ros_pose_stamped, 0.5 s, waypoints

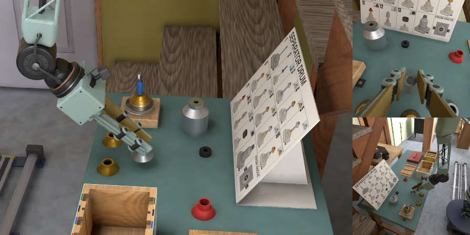R 679 269 77, 67 8 -74, 11 -99 0, 30. Camera 783 -827 971, -1 80 -60, 100 4 3
pose: {position: {x: 0.6789, y: 0.2692, z: 0.0772}, orientation: {x: -0.931, y: -0.053, z: -0.360, w: 0.022}}
gripper: {position: 0.0296}

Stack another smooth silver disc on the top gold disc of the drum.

pose: {position: {x: 0.6643, y: 0.3951, z: 0.1924}, orientation: {x: -0.924, y: -0.135, z: -0.354, w: 0.051}}
gripper: {position: 0.0000}
